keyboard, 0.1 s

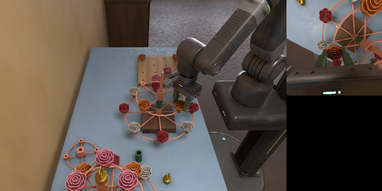R 153 549 547, -1 100 0, -65 -1 76, 42. Base. Camera 727, 1 68 73, 100 -2 0

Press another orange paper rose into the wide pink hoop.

> a1 r7 z15
